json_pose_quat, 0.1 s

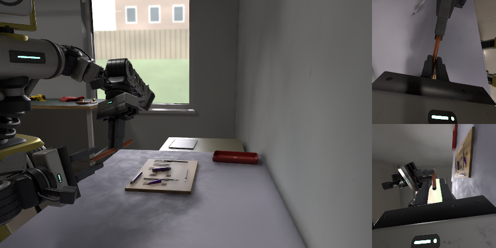R 393 -109 140, 22 97 10, 20 5 -98, 28. L 406 -40 156, 17 -44 -88, -92 24 -30, 11. Base. Camera 780 -617 334, -31 93 -19, 95 31 0
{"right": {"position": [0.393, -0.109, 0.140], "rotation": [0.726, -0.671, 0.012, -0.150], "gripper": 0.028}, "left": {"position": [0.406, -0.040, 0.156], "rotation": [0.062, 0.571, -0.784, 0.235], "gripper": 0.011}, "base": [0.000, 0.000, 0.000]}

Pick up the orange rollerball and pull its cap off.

{"left": {"rotation": [0.062, 0.571, -0.784, 0.236], "gripper": 0.000}}
